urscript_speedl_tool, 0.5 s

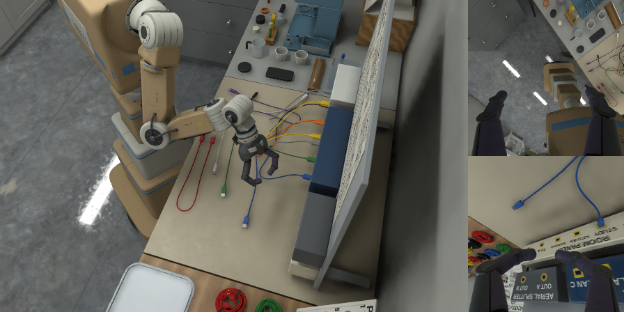R 65 1014 618, 33 86 -40, 77 0 63, 27, tips 0 -22 130, 0 21 131. L -208 621 1438, 0 100 0, 58 0 -82, 126, tips 0 75 146, 0 -74 147. Base. Camera 1177, -2 82 57, 100 3 0

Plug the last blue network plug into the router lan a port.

speedl(in_tool([0.047, -0.124, 0.136, 0.54, 0.20, 1.03]), a=5) # right
rq_move(201) # right
set_thumb([0.000, 0.000, 0.000]) # right
set_index([0.000, 0.000, 0.000]) # right
speedl(in_tool([0.000, 0.000, 0.000, 0.00, 0.00, 0.00]), a=5) # left
rq_move(0) # left
set_thumb([0.000, 0.000, 0.000]) # left
set_index([0.000, 0.000, 0.000]) # left
set_base([0.000, 0.000, 0.000])
